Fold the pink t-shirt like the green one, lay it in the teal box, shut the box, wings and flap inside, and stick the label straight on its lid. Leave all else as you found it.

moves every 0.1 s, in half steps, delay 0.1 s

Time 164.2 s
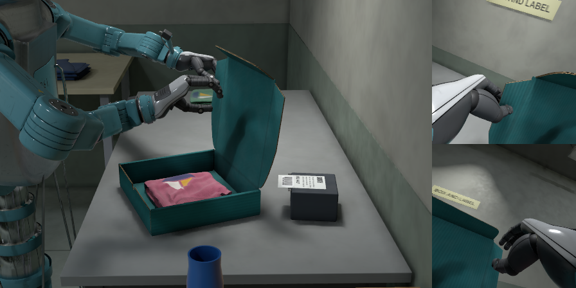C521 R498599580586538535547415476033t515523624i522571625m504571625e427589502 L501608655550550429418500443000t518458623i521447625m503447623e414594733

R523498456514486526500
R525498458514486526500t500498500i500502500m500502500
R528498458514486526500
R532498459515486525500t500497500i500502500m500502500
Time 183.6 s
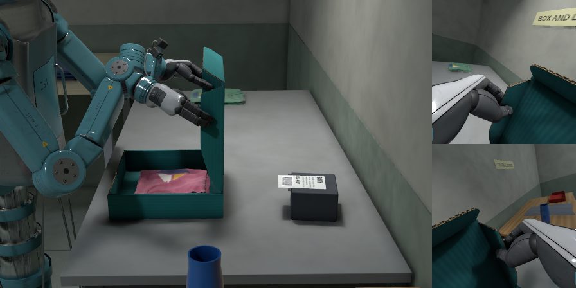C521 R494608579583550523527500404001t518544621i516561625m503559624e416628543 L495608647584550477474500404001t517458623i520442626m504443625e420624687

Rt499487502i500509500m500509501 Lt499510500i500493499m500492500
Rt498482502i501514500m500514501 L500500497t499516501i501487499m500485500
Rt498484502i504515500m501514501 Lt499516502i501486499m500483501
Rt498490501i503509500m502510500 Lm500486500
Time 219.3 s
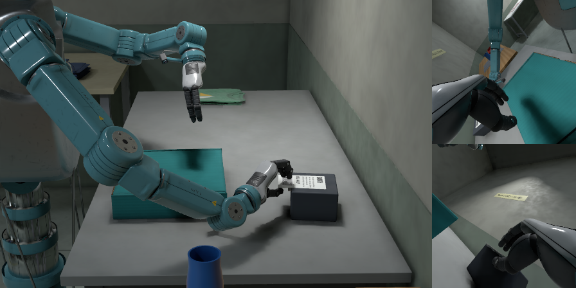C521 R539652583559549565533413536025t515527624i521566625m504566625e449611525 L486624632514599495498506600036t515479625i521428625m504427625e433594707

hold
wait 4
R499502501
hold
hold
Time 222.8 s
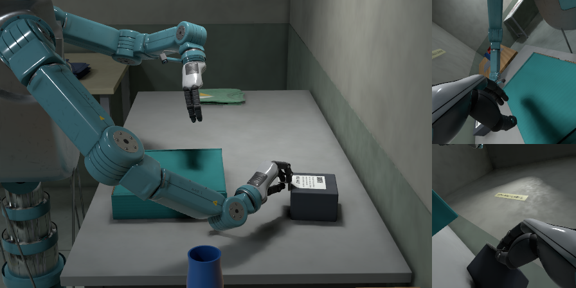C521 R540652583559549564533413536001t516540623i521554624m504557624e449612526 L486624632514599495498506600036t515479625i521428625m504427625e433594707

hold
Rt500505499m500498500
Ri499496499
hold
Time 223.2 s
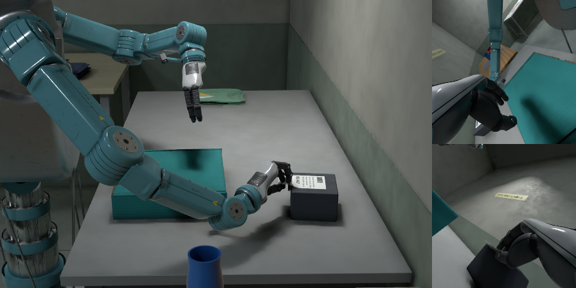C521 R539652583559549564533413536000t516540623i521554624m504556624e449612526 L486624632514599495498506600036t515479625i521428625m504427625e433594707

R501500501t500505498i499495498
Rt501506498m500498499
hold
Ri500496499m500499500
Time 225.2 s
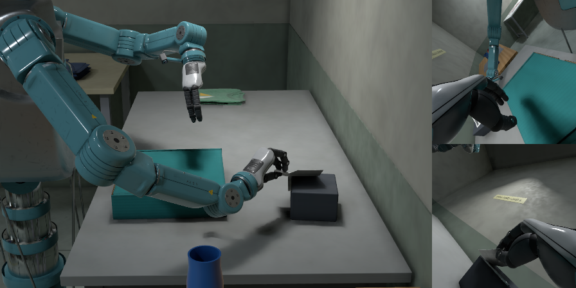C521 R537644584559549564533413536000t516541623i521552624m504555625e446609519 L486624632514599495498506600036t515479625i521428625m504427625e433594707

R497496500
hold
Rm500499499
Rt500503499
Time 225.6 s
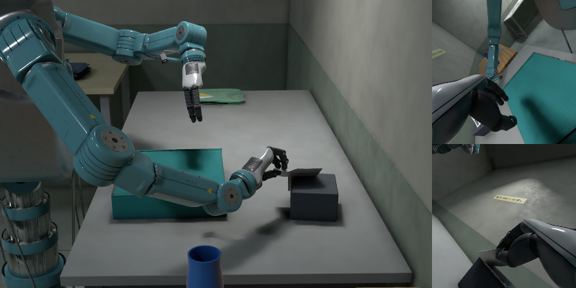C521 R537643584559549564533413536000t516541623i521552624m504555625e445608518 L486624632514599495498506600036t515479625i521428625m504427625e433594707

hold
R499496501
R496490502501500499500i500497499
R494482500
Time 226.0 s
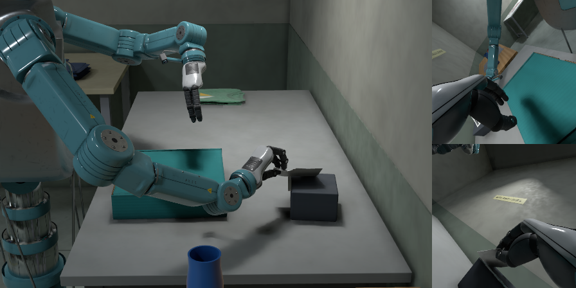C521 R536643584559549564533413536000t515541623i521553624m504554624e445608518 L486624632514599495498506600036t515479625i521428625m504427625e433594707

R492478500
R489476501
R490476502501500499500
R490476502
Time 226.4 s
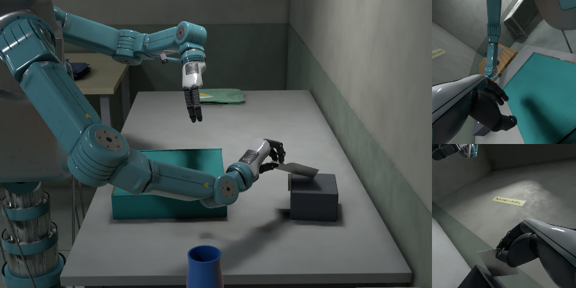C521 R535638584559548565532412536000t515541623i521552624m504554624e444607515 L486624632514599495498506600036t515479625i521428625m504427625e433594707

R490478502
R494480500
R494486500
R497492500
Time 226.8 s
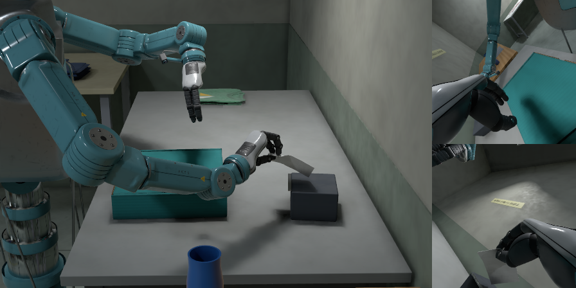C521 R533633585560547565532412535000t515541623i521552624m504554624e442605512 L486624632514599495498506600036t515479625i521428625m504427625e433594707

R500498500501500499500
hold
hold
R492494503504500504500
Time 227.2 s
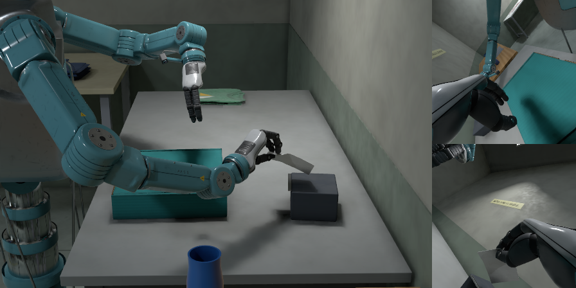C521 R533633585560547565531412535000t515541623i521552624m504554624e442605511 L486624632514599495498506600036t515479625i521428625m504427625e433594707

R482486505507502507500
R472478504512504511500e478494480
R465474506515506513500t501503499m500500501
R461476510516506515500
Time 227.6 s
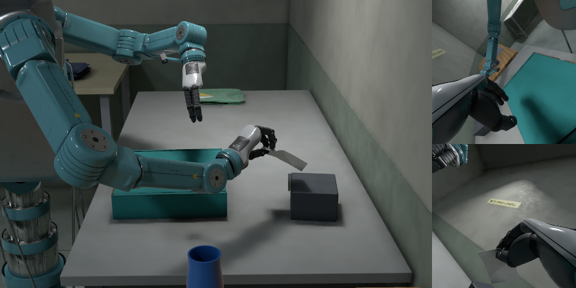C521 R528629585558546567538412528000t515541623i521552624m504555624e439605509 L486624632514599495498506600036t515479625i521428625m504427625e433594707

R458480510518506513500t501504499i499496499
R458482513518506513500t501505498m500499499
R457486515518506513500t501504499
R455490516518506513500t501503499
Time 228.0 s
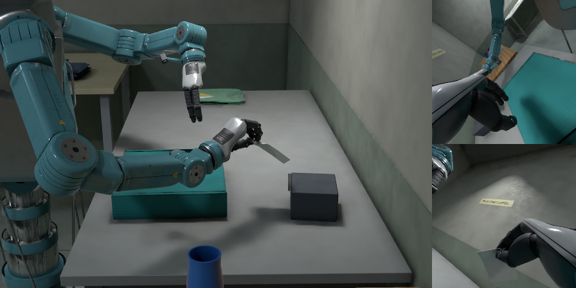C521 R519625588557544570548414515000t516541623i521552625m504555625e430607506 L486624632513599495498506600036t515479625i521428625m504427625e433594707

R453494516518506513500
R453494519516506515500
R451496521516506515500i500497499
R450496522518506513500
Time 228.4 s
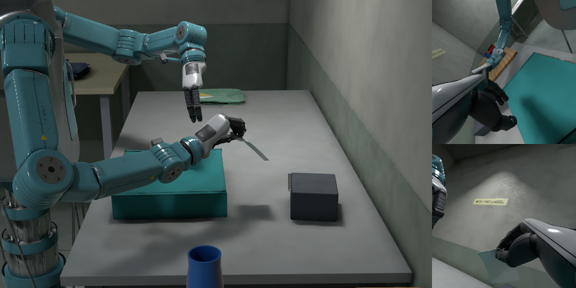C521 R509623592555541572558418502000t516541623i521552625m504554625e418616508 L486624632513599495498506600036t515479625i521428625m504427625e433594707

R449496524518506513500
R449496524518506513500
R449498521516506515500
R450500519515506513500
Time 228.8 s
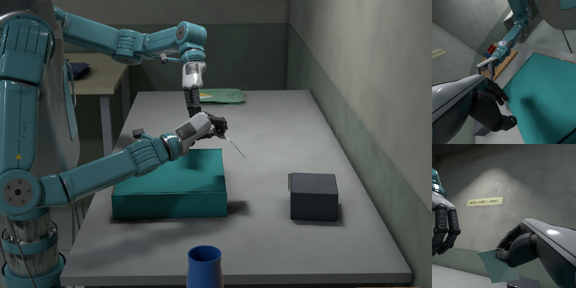C521 R498623597555537575566425489000t516541623i521552625m504554625e398630524 L486624632513599495498506600036t515479625i521428625m504427625e433594707

R450502522513506512500
R450504522513506509500
R450506522512504508500
R449508524510504509500
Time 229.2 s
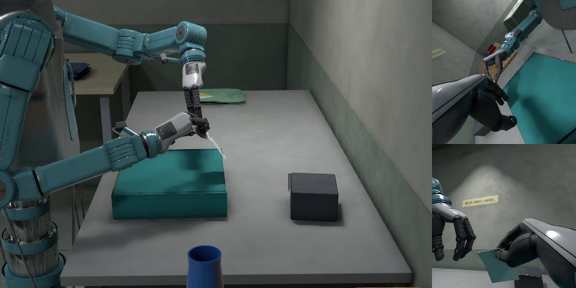C521 R487623601555535576571433479000t516541623i521552625m504554625e379635544 L486624632513599495498506600036t515479625i521428625m504427625e433594707

R449510524510504509500t501504499m500500501
R449512524512504508500
R450516522512502508500
R458514519509502508500
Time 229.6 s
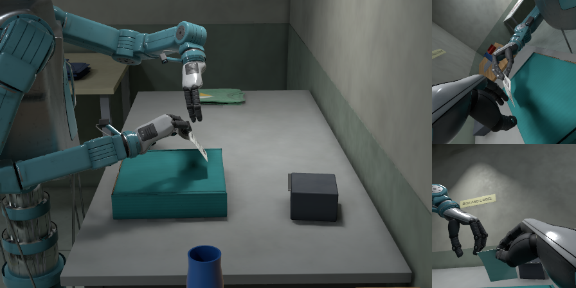C521 R476626606555532577574439472000t516541623i521552625m504555626e368631547 L486624632514599495498506600036t515479625i521428625m504427625e433594707

R468510514506502505500
R483504509503500503500
R496502502
hold
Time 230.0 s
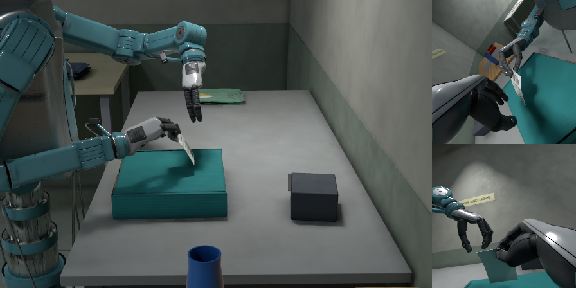C521 R471627609555531578576443469000t516541623i521552625m504555626e364628543 L486624632514599495498506600036t515479625i521428625m504427625e433594707

hold
R500504500
R500508500500502500500
R500514500
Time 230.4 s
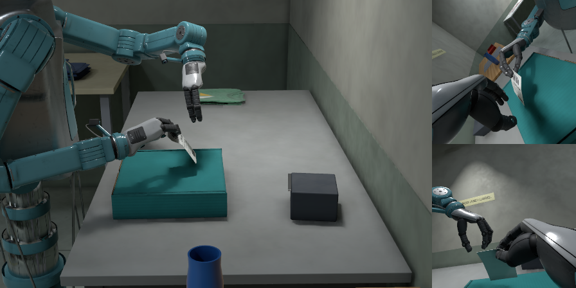C521 R471628608555531578576443469000t516541623i521552625m504555626e364628542 L486624632514599495498506600036t515479625i521428625m504427625e433594707

R499518501500502500500
R500520500
R500518500500502500500e520502475
R500516500
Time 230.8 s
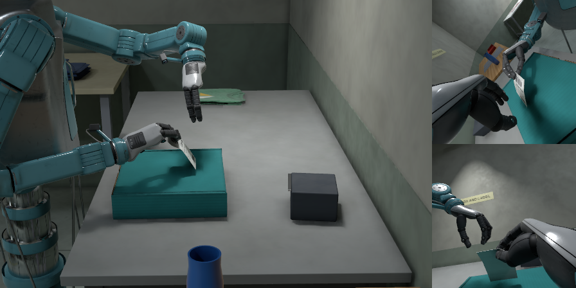C521 R471631609556531577576443468000t516541623i521552625m504555626e367628538 L486624632514599495498506600036t515479625i521428625m504427625e433594707

R500512500500502500500
R500506500
hold
hold
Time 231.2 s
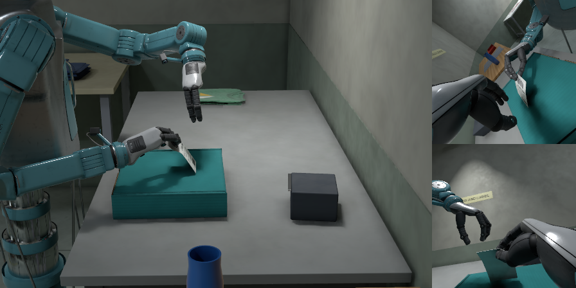C521 R471633609557531576575443467000t516541623i521552625m504555626e370629535 L486624632514599495498506600036t515479625i521428625m504427625e433594707

R500504500 L500504497
R500506500 L500506494
R500510500 L500510492
R499512499 L498512490
R494512500 L498514490
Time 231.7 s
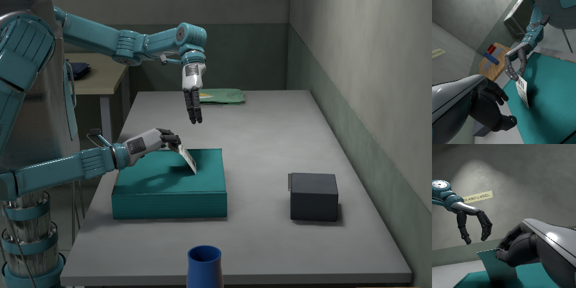C521 R471635609557531576575443467000t516541623i521552625m504555626e371629534 L486625631514599495498506600036t515479625i521428625m504427625e433594706

R490510502 L498514490
R489510501 L499514489
R487510499 L499514489
R489510501 L499514489
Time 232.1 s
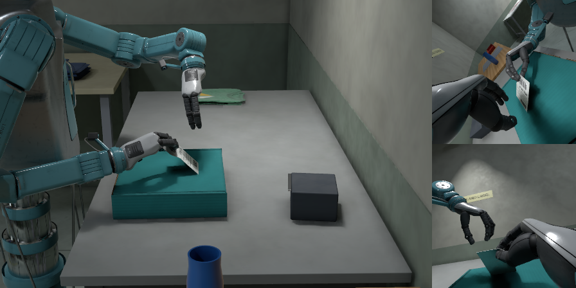C521 R469637609557531576575443467000t516541623i521552625m504555626e372628532 L485628628513599495498506600036t515479625i521428625m504427625e433596705

R490510499 L498512490
R492512500i500496499m500499499 L498512490
R492512500 L499514489
R492512500 L499514489
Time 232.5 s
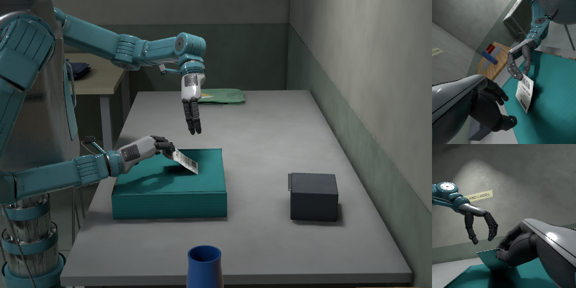C521 R467639609557531576575443467000t516541623i521552625m504555626e372627530 L485631626513599495498506600036t515479625i521428625m504427625e433597703

R492512500 L501514490
R492514500 L499514489
R493514499 L498514490500502500500
R493514499 L498514490
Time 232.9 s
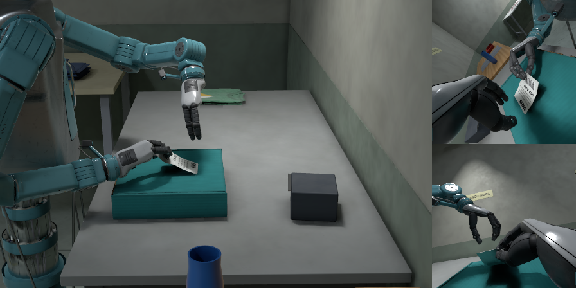C521 R465642609557531576575443467000t516541623i521552625m504555625e373627528 L485634624514599495498506600036t515479625i521428625m504427625e433599701

R493514499 L499514489
R493514502 L499512489
R493512502 L499512489
R494510500 L500510492
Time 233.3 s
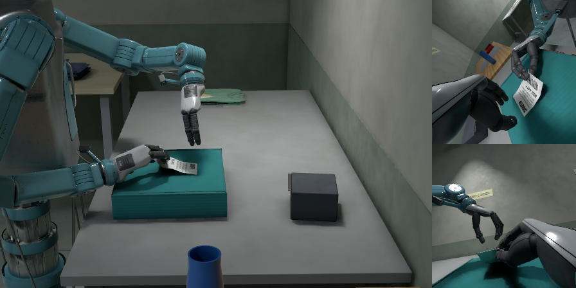C521 R463645609557531576575443467000t516541623i521552625m504555625e374627527 L485637621513599495499505600036t515479625i521428625m504427625e433600699

R497508500 L500508494
hold
R500502500 L499502499
hold
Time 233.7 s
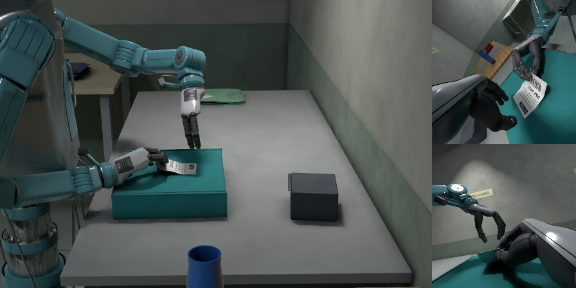C521 R463647609557531576575443467000t516541623i521552625m504555625e374627527 L485639620513599495499505600036t515479625i521428625m504427625e433601698

hold
hold
hold
hold
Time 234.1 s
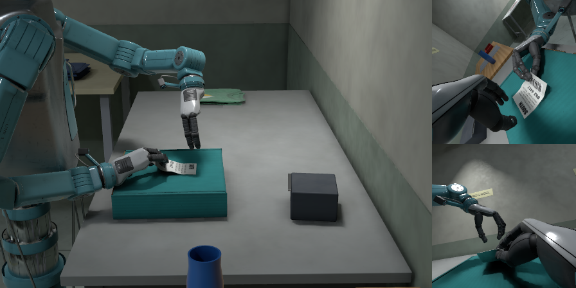C521 R463647609557531576575443467000t516541623i521552625m504555625e374627527 L485639620514599495499506600036t515479625i521428625m504427625e433601698

L500498503
hold
hold
hold
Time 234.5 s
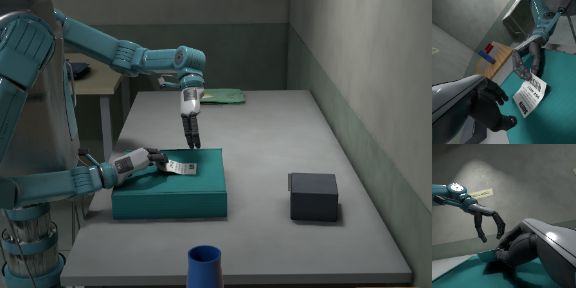C521 R463647609557531576575443467000t516541623i521552625m504555625e374627527 L485639620513599495499506600036t515479625i521428625m504427625e433601698

L497504492
L494510483
L492516476
L489522474
L490526475
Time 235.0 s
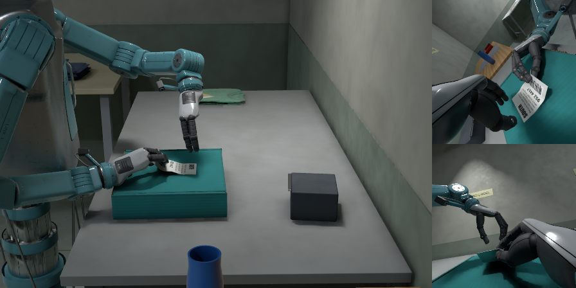C521 R463647609557531576575443467000t516541623i521552625m504555625e374627527 L484640617513599495499506600036t515479625i521428625m504427625e433602696

L491528481
L491530486
L492528490
L496524496
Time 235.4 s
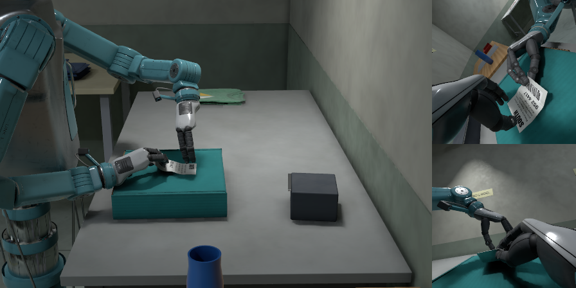C521 R463647609557531576575443467000t516541623i521552625m504555625e374627527 L481646613513599495499505600036t515479625i521428625m504427625e432605694

L497520497
L499514499
L500508500
L500506500
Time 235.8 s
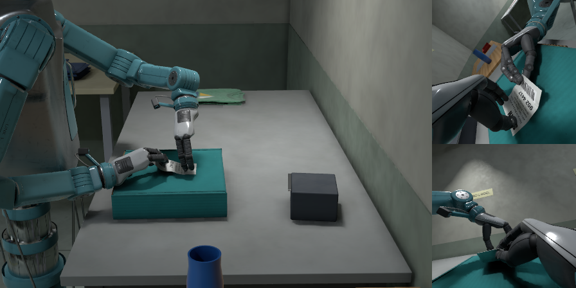C521 R463647609557531576575443467000t516541623i521552625m504555625e374627527 L481651612514599495499506600036t515479625i521428625m504427625e431607693

L500506500
hold
L499506501
Rt502505498i499496498
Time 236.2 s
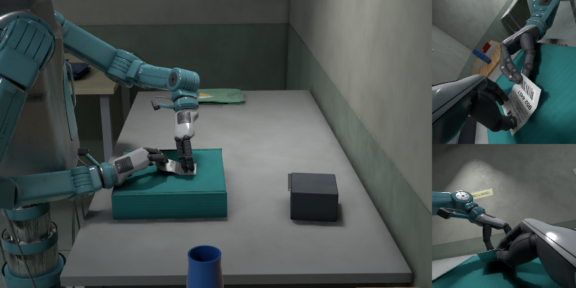C521 R462647609557531576575443467000t516541623i521552625m504555625e374627527 L481651612514599495499506600036t515479624i521428625m504427625e431607692

hold
hold
Rt501502499i500498499 Lt501500500
Rt500500501i501500500
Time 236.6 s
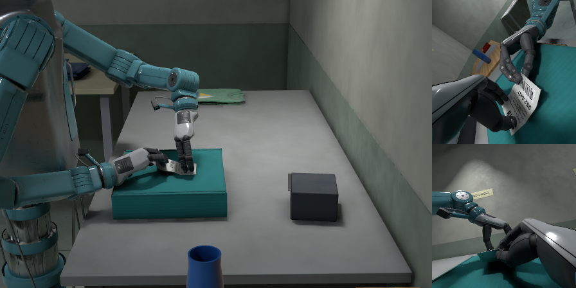C521 R462647609557531576575443467000t516541623i521552625m504555625e374627527 L481651612514599495499505600036t514479624i521428625m504427625e431607693

R500498500t500499500i500501500m500502500
Rt500498500i500502500m500503500
R500498500t500499500i500501500m500501500 Lt502500500
R500496500t500498500i500501500m500501500
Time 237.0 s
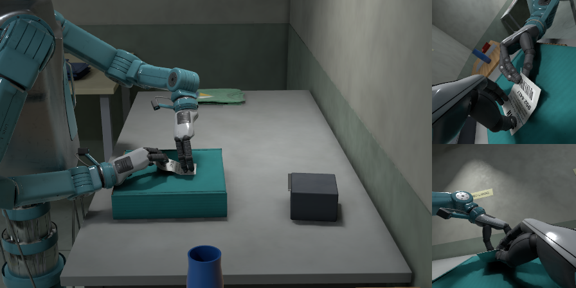C521 R462647609557531576575443467000t516540623i521553625m504556625e374627527 L481651612514599495499505600036t514479624i521428625m504427625e431607693

Rt500493500i500507500m500505500
Rt500491500
R499500499t501490501i500506501
Rt501493501i500503501
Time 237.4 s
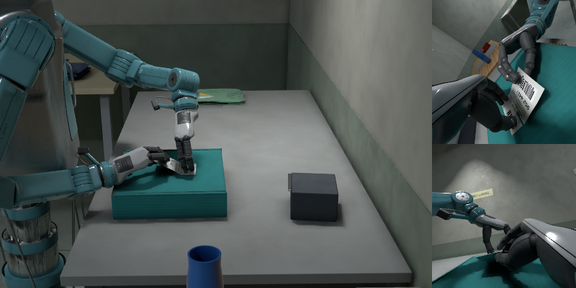C521 R462646609557531576575443467010t515534623i521558625m504560625e374627527 L481651612514599495499505600036t515479624i521428625m504427625e431607693

Rt501492500i500504500m500503500
Rt501494500
Ri500503500
R499498499 Lt499500500
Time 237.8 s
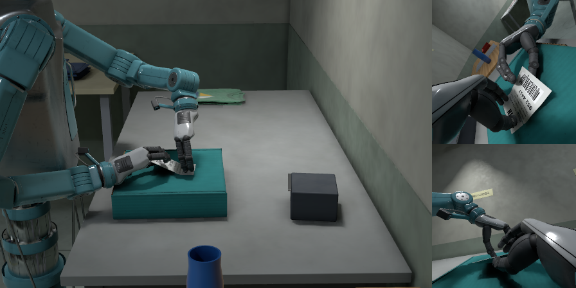C521 R462646609557531576575443467023t515525624i521563625m504564625e374627527 L481651612514599495499505600035t516478624i521428625m504427625e431607693

R494498497t501498500i500502500m500502500 Lt499501501
R488500495
R481500491i500502500m500502500
R475500486t500503500 L501506501
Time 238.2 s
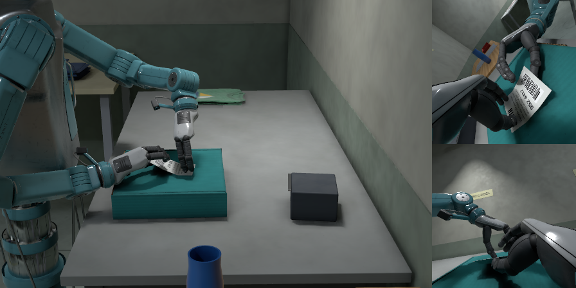C521 R461646608557531576575443467027t515523624i521565625m504565625e373626526 L481651612514599495499505600035t516478624i521428625m504427625e431607693

R475500483t500504500i500499500 Lt499502500
R481498482t500502500i500501500m500501500
R485496481t499501500
R486492479i500502500 Lt498502500
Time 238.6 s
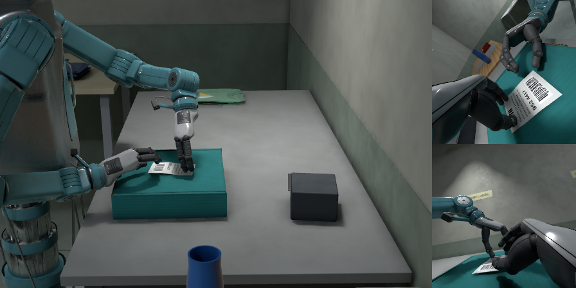C521 R456646605557531576575443467026t516526624i521566625m504567625e371622522 L481651612514599495499505600035t516478625i521428625m504427625e431607692

R489492479
R494492483
R497494489
Lt498502500
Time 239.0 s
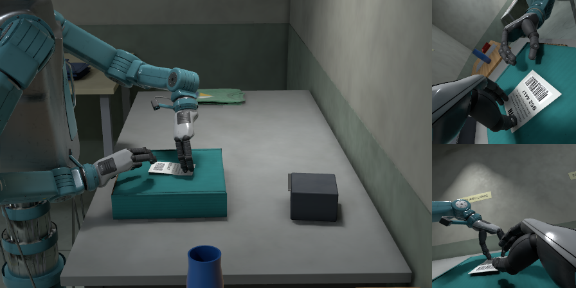C521 R454644600557531576575443467027t515526624i521567625m504567625e370619518 L481651612514599495499505600035t516478624i521428625m504427625e431607692

hold
hold
hold
L500506503500498500500
L501506501500496500500t497503500
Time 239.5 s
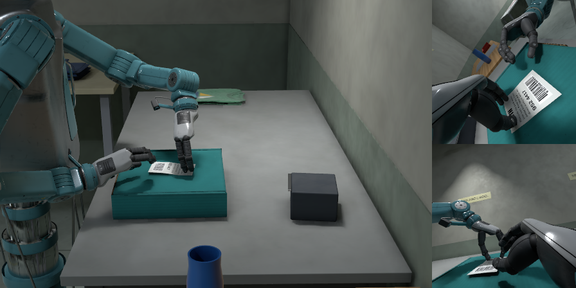C521 R453644600557531576575443467027t515526624i521568625m504567625e370618517 L480651612514599495499505600035t516478624i521428625m504427625e431607692

L501506501500494500500
L501506501499494499500t498503501
L502504504499492499500
L502506504500492500500
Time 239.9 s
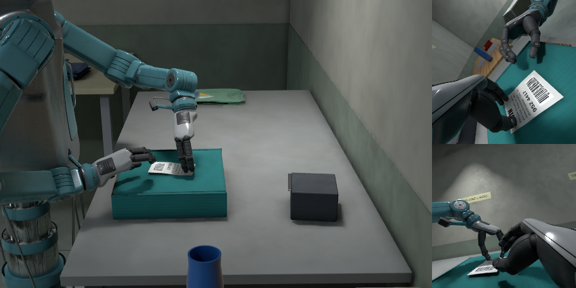C521 R453644600557531576575443467027t515526624i521568625m504567625e370618517 L481651612514599495495506600036t514479624i521428625m504427625e430607693

L500506503500494500500
L500506503500494500500
L500506503500494500500t500503500
Lt501503500
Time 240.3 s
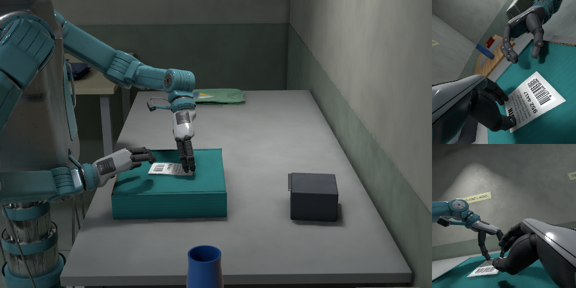C521 R453644600557531576575443467027t515526624i521568625m504567625e370618517 L481651612515599496490505599035t513478625i521428625m504427625e429608694

L500506503500498500500
hold
Lt502503500
hold
Lt503503501
R501500501496498502500t501504500i500498500m500499500
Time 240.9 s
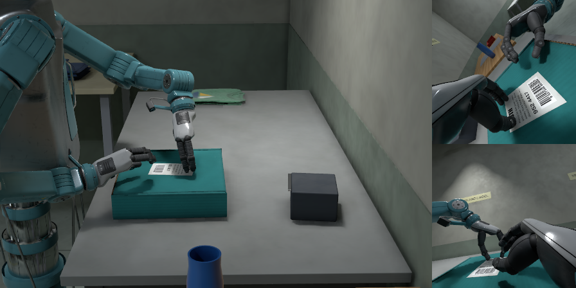C521 R453644600557531576575443467027t515526624i521568625m504567625e370618517 L481652612515599496488506599036t513479624i521428625m504427625e429608694

R503500503490494505500t500501500m500498500 Lt503503501
R506498505485490508500t500501500i500499500m500499500 Lt504503501
R506496508481488509500t500506499i500496499m500497499
R505496513478486510500t500503500i500497500m500497500
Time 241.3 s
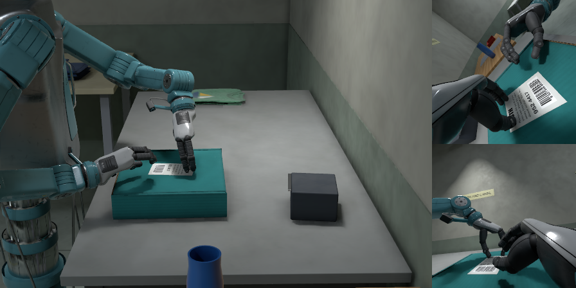C521 R454644600553538576578443474023t515528624i521566625m504566625e369617517 L481651612515599496488506599036t514478624i521428625m504427625e429608694

R505496515478486510500i500498500m500499500
R506494517479486508500t500499501i500501501m500499501 Lt504503500
R505492518479486508500t500503500i500496500m500496500
R504496520481486509500e436514650
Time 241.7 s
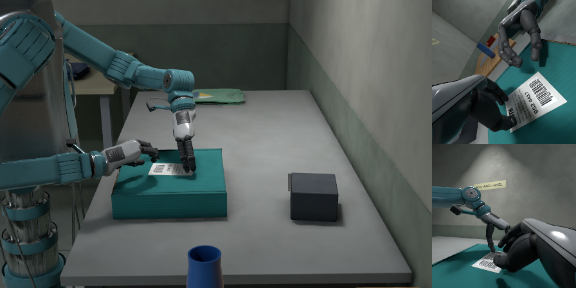C521 R455644603542553574584446491018t515530624i521564625m504564625e359618527 L481651612515599496488505599036t514479625i521428625m504427625e429608694

R504500520479486511500t500504500i500495500m500495500e477516609
R507500520478484512500t500503500i500496500e506520568
R507500522478486512500t500503500i500496500m500496500e519524547
R507504528478486510500t500501500i500499500m500499500e528526531 Lt503502501
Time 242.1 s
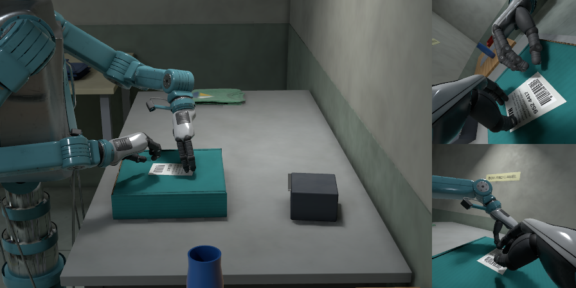C521 R456644607530567568588452508009t515534624i521558625m504558625e352622551 L481651612515599496488505599037t516480624i521428625m504427625e429608694

R507510531478486510500t500504499i500497499m500498499e535528521
R509514532479486511500t500501500i500498500m500498500e542530514
R507518534481486509500t500503500i500496500m500495500e546530512
R506518529483488506500t500503501i500497501e539526508 Lt502501500
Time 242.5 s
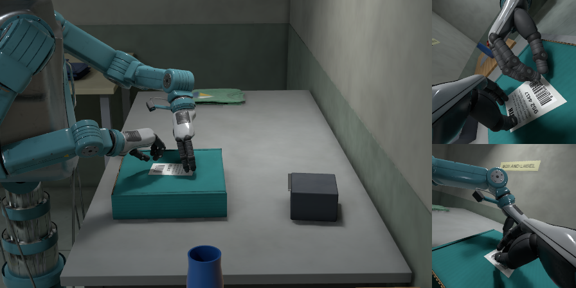C521 R457646613518579559589462524003t515537624i521555625m504556625e359627557 L481651612515599496488505599037t516480625i521428625m504427625e429608694

R504514522487492505500i500496500m500496500e531518504
R502512513492496503500t500504500e521510495
R502508504t500503499i500497499e512504484
R500508500t500508497i499494498m501497499e508502480
